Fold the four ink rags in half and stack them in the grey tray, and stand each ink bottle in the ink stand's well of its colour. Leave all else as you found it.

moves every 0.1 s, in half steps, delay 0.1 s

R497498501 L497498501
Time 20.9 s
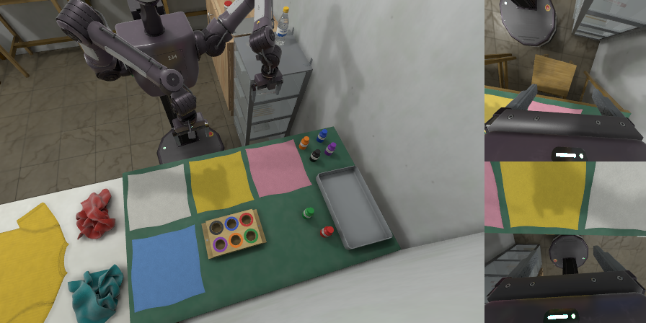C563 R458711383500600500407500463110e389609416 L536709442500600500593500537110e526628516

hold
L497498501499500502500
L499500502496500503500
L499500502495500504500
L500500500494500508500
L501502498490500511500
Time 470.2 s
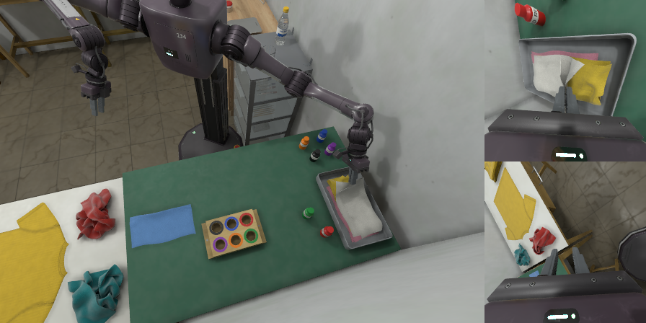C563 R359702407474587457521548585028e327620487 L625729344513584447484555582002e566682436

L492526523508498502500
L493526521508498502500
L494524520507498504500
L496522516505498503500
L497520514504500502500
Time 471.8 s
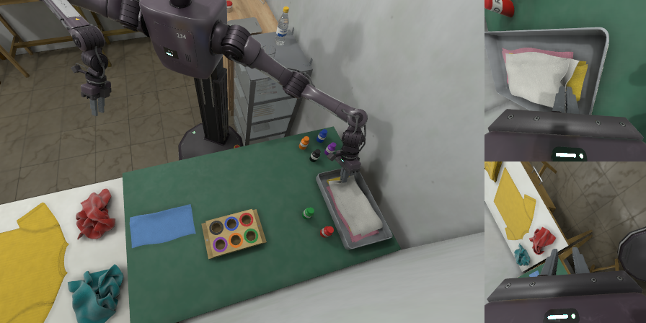C563 R359702407474587457521548585028e327620487 L623742351510589455479546586005e565685438

L498498504
L496496507504500502500
L496496512508500502500
L497496514508500502500
L495496518508500502500
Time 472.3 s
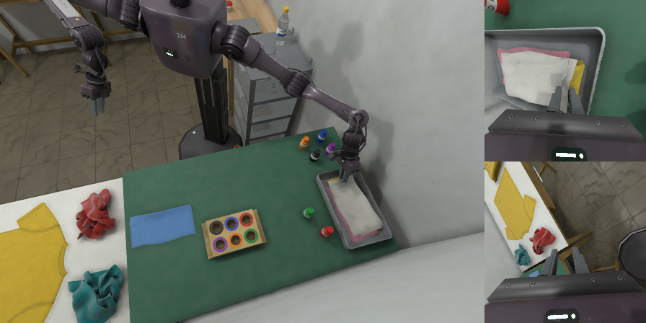C563 R359702407474587457521548585028e327620487 L623742353510591459479542588014e566683436

L495492518508500502500
L496486516508500502500
L495480513508500502500
L496470507
L499462502
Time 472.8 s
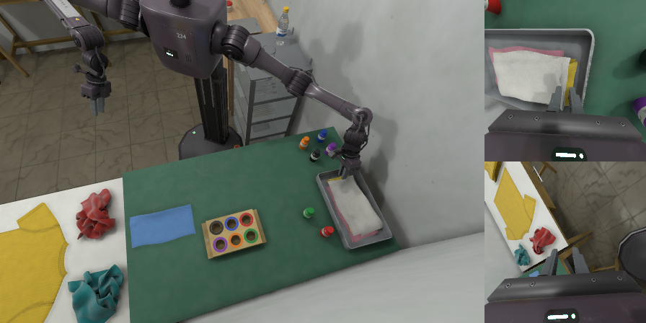C563 R359702407474587457521548585028e327620487 L622739356508594466478535591014e567680435

L499462497498500499500
L500464496496500500500
L501468494496500500500
L499480497
L499492502498500499500
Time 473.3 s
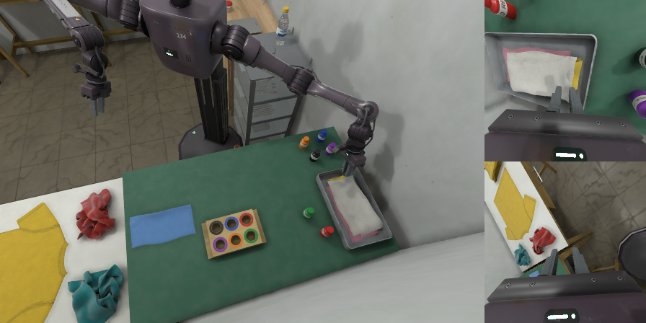C563 R359702407474587457521548585028e327620487 L622730355508593464479537590014e568677434

hold
hold
L503498490497500496500
L509498475496502491497
L516498461493504487500
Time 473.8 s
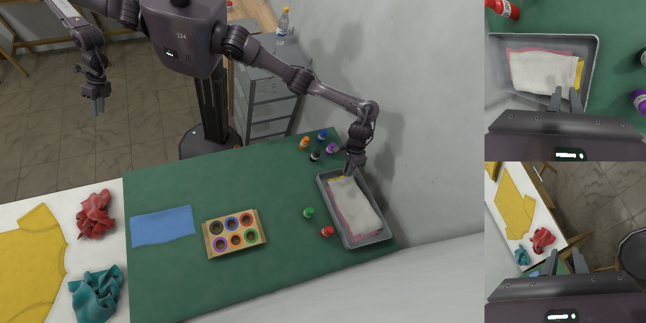C563 R359702407474587457521548585028e327620487 L623730353510592463479539590014e568678434

L522498450490504484500
L523498447487504482500
L523496447488504480497
L522496446488504480500
L523496444488504480500
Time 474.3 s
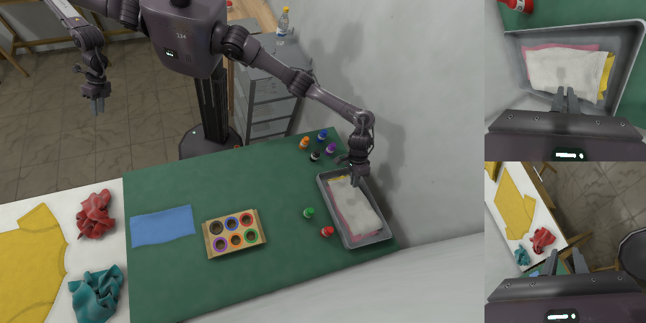C563 R359702407474587457521548585028e327620487 L629730338523586454490549587006e567677429

L522498446489504483500
L522496446489504483500
L522496446488504480500
L521496448488504480503
L517496459490504484503
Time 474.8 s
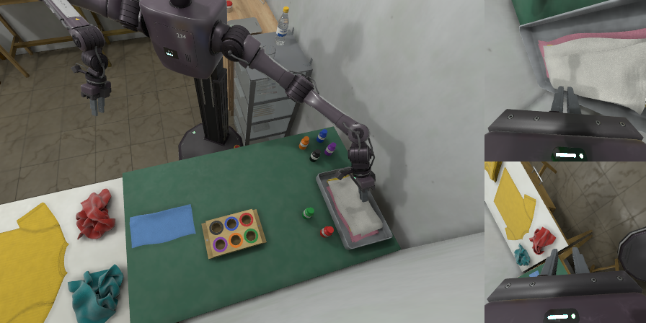C563 R359702407474587457521548585028e327620487 L636731323535576445503558581006e564676420

L510494472494502490503
L505494487496502495503
L499496497499502497503
L498496504501500498497
hold
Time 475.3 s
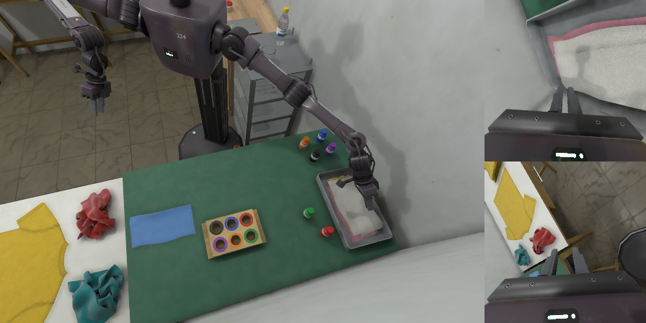C563 R359702407474587457521548585028e327620487 L638730317539571441508561579002e562674416

hold
hold
Le501494498
L498498504497500501500e504486497
Le505482496
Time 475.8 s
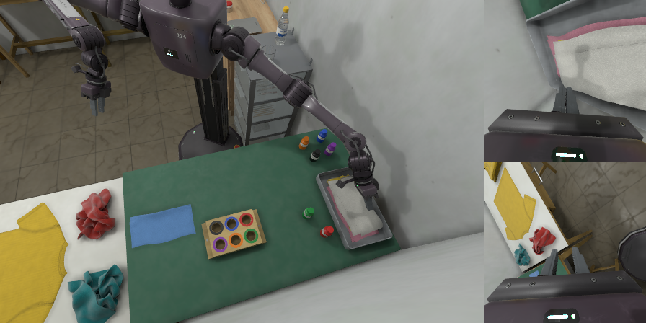C563 R359702407474587457521548585028e327620487 L638730316539571441508561579002e562673416

L497496505500500500500e506480497
Le505482498
Le504484497
hold
Le502486496
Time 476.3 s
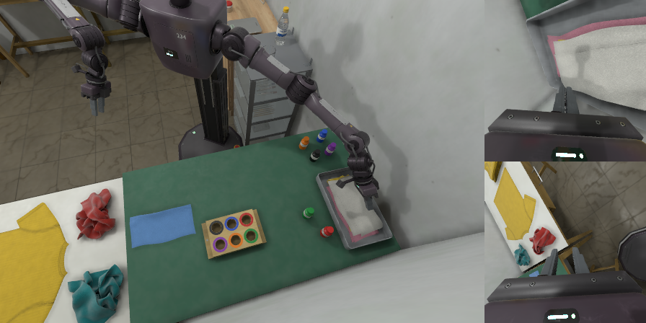C563 R359702407474587457521548585028e327620487 L638730316539571441508561579002e564669416

hold
Le502484496
hold
Le502486496
Le502486496
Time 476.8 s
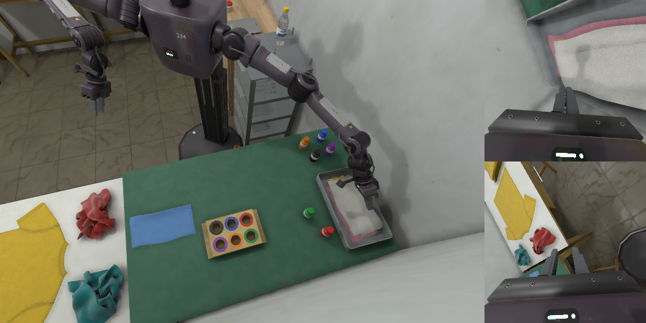C563 R359702407474587457521548585028e327620487 L638730316539571441508561579002e565664415

Le503484499
L497498505
Le499492497
hold
Le500488496
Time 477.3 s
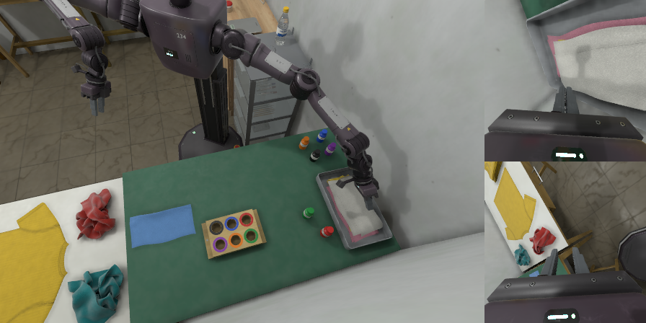C563 R359702407474587457521548585028e327620487 L638730316539571441508561579002e565661415

hold
Le500490496
hold
hold
Le498496495
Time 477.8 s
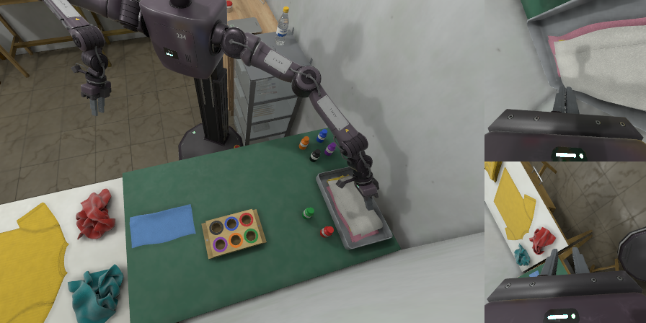C563 R359702407474587457521548585028e327620487 L638730316539571441508561579002e566658415

hold
hold
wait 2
R498500504
R498506504 L498496504
R498516504e503512495 Le501508503
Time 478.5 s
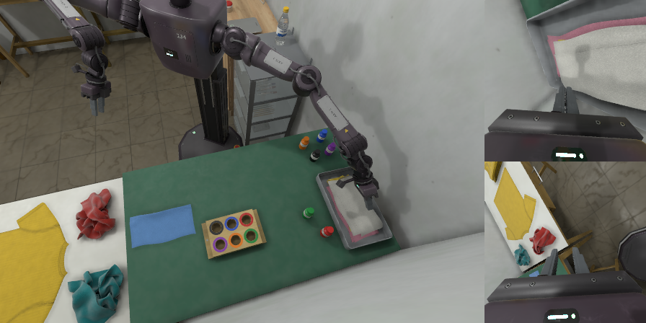C563 R359702407474587457521548585028e327620487 L638730317539571441508561579002e566657415

R498524504e502522496 Le505514507
R499528502e502528496 Le505520507
R499530502e502530496 Le505522507
R498534504e500536496 Le505524507
R498536504e500536496 Le503526506
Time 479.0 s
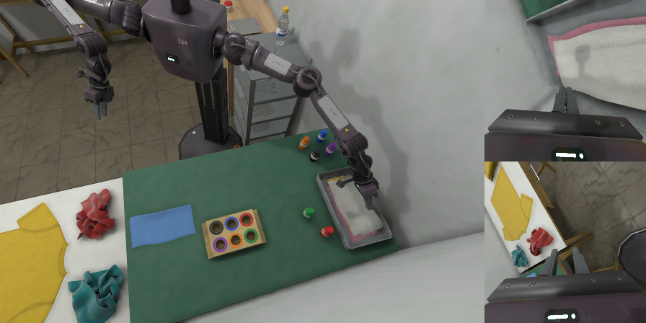C563 R359710407474587457521548585028e327629487 L638730317539571441508561579002e568662418

R499536502e500534496 Le503528504
R499534502e502534496 Le503528504
R498530504e502530496 L498496504e501526503
R498524504e502524496 Le500522500
R500516504e500516496
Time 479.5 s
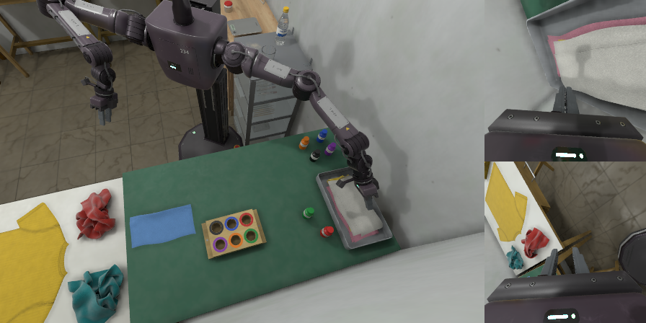C563 R358720407474587457521548585028e327638487 L638730317539571441508561579002e569668420

R499510502e500508496 L498498504
R499504502
hold
hold
hold
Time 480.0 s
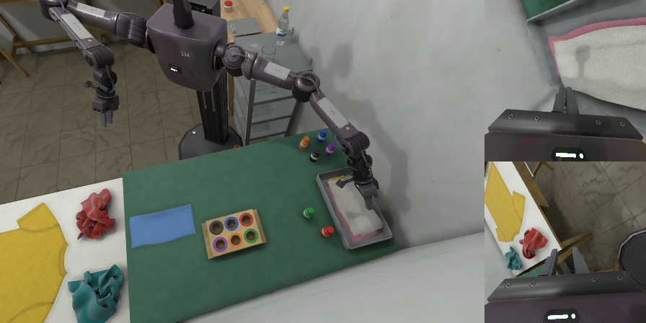C563 R359721407474587457521548585028e327639487 L638730317539571441508561579002e569669420

R498500504 L499504502
L498508499501502498500
L496512495505504496500
L494516495505504496500
L497518494503504495500
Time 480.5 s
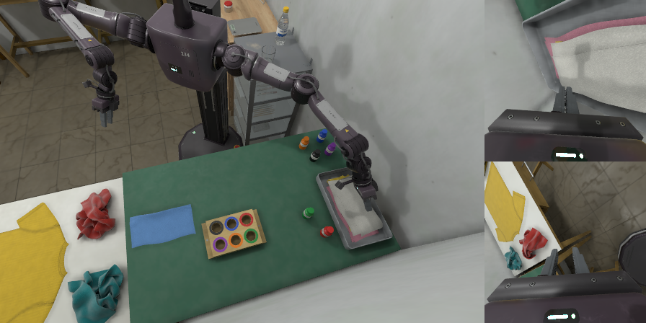C563 R359722407474587457521548585028e327639487 L638733315539571442511559580002e568671417

L497518494503504495500
L496518495505504496500
L496518495505504496500
L497518494505504496500
L497516494503504495500
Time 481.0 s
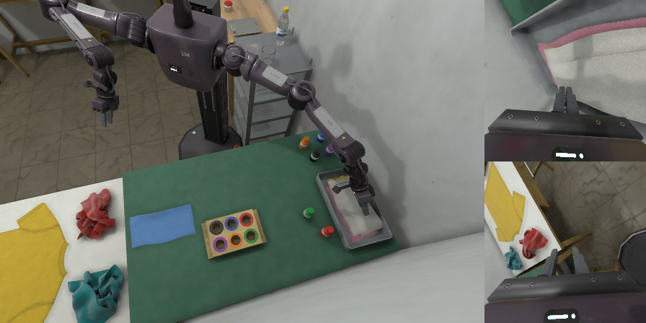C563 R359722407474587457521548585028e327639487 L637739313540572443517555582002e564675411

L495512497502504496500
L497508501502502496500
hold
hold
L498498504500500500500
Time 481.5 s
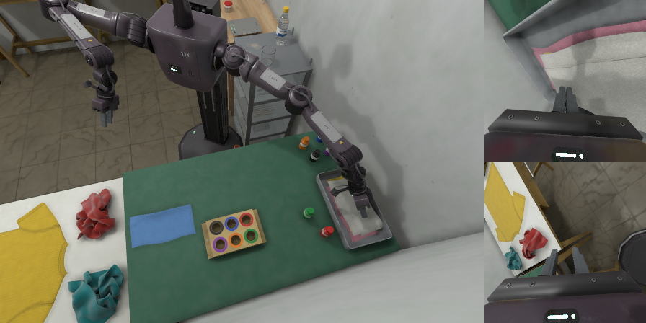C563 R359722407474587457521548585028e327639487 L637742312541572444520553582002e562676409

hold
hold
hold
L495500504
L495502504
hold
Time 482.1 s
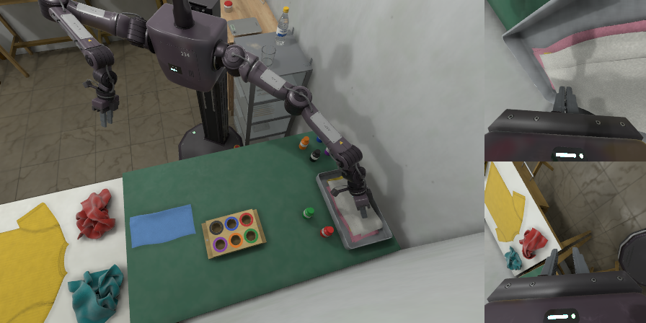C563 R359722407474587457521548585028e327639487 L637742312541572444520553582002e562677409

L494498503
L490498502
L488498501
L487498502
L489496503
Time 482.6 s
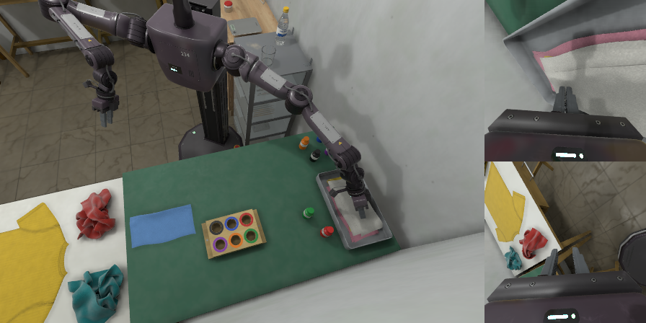C563 R359722407474587457521548585028e327639487 L635743311541572444520553582002e563676410

L490496502
hold
hold
hold
L500500504
hold
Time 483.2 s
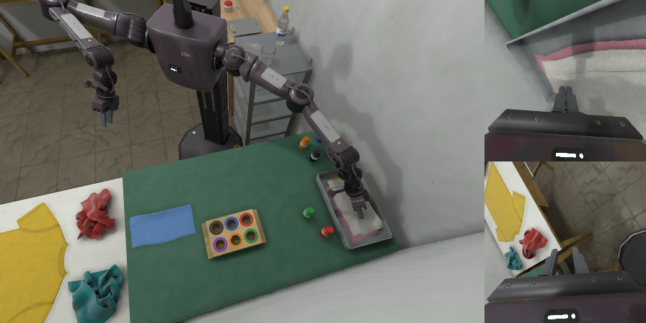C563 R359722407474587457521548585028e327639487 L634743311541572444520553582002e564676411

L500502504
L498502504
L495500502
L490498502
L489496503
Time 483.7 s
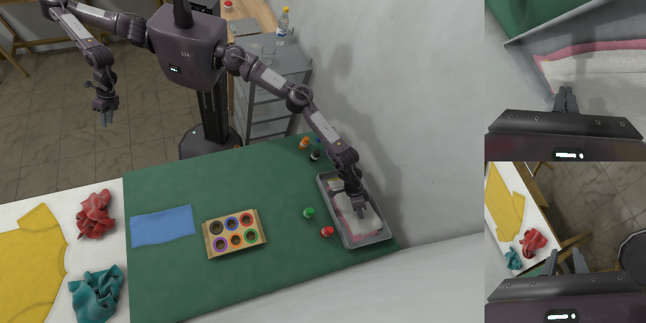C563 R359722407474587457521548585028e327639487 L634744311541572444520553582002e564676411

L489496503
L490496502
L489498499
L493498501
hold
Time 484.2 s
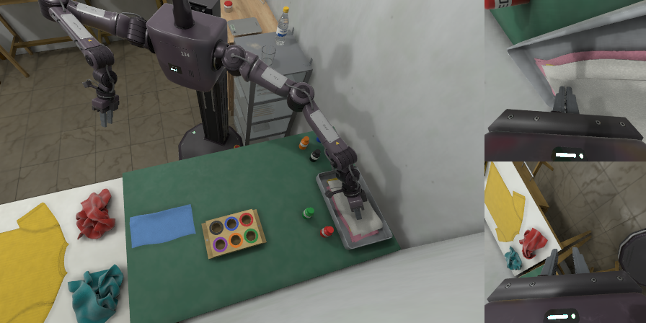C563 R359722407474587457521548585028e327639487 L631744310541572444520553582002e565676412

hold
L500498504
L500500504
L495500502
L490500502
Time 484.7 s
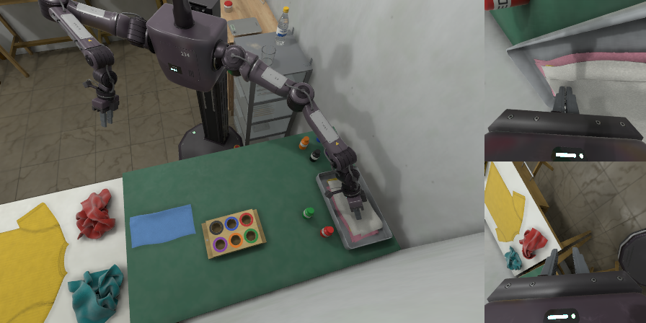C563 R359722407474587457521548585028e327639487 L631744310541572444520553582002e564676412

L488498501
L490496502
L490496502
L490498502
L494498503
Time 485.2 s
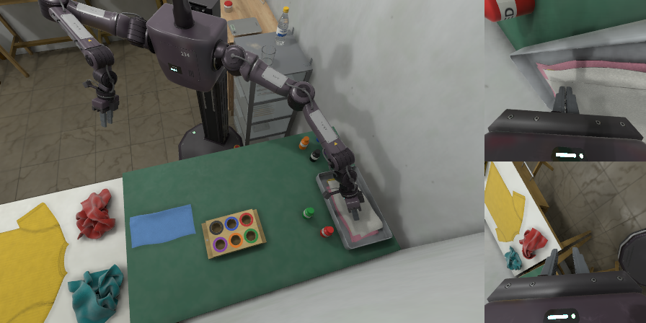C563 R359722407474587457521548585028e327639487 L629744310541572444520553582002e565675413

hold
hold
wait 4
L495496502
L490496502
L490498502
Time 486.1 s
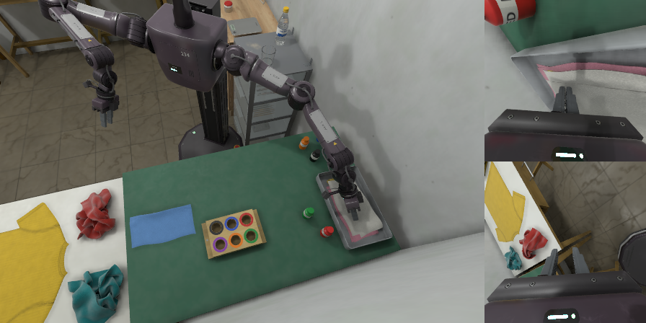C563 R359722407474587457521548585028e327639487 L628744309541572444520553582002e566675414

L492498503
L491498500
L491498500
L490498502
L490496502
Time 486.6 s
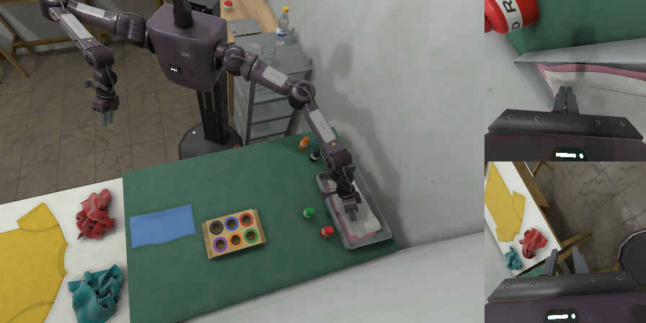C563 R359722407474587457521548585028e327639487 L626744309541572444520553582002e566674414

hold
hold
hold
L498492504500502500500
L498484504
L499476506501502498500
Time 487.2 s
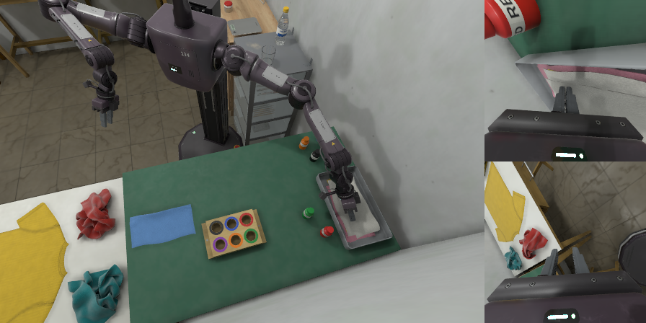C563 R359722407474587457521548585028e327639487 L625743309540572443520553582002e566674415

L501470507502502496500
L498462508502504496500
L496456507503506499500
L496448512503506499500
L493440512503506499500
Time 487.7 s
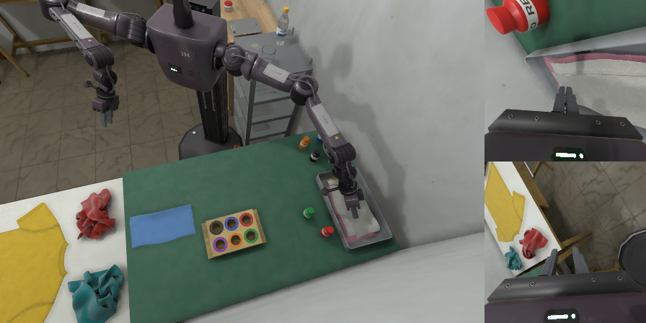C563 R359722407474587457521548585028e327639487 L625734310540572443525551582002e568670418

L493438512503506499500
L492438511503508499500
L493438512503508499500
L494440511504506500500
L495452509503506499500
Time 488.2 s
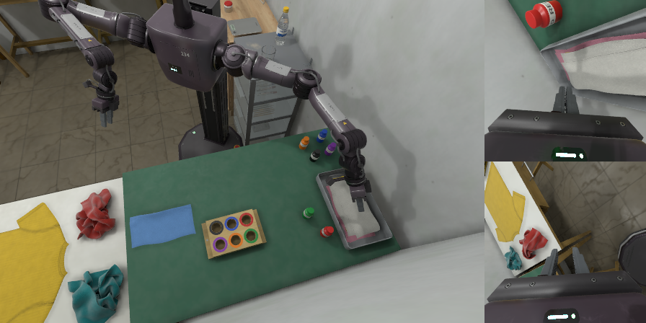C563 R359722407474587457521548585028e327639487 L624717313536574443530549582002e570667422

L494466508
L496480507500502500500
hold
hold
L499498502
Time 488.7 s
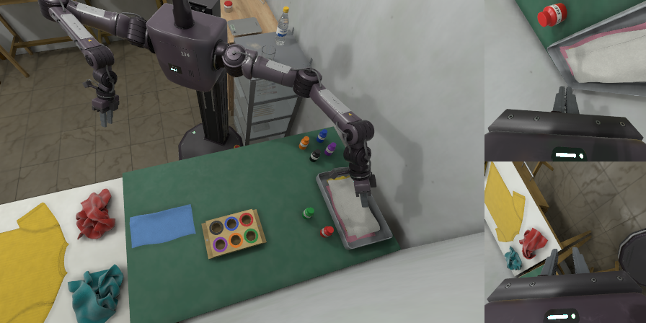C563 R359722407474587457521548585028e327639487 L623711314535574443533548582002e570666422

hold
B500500499
B500500489
B500500472
B500500458
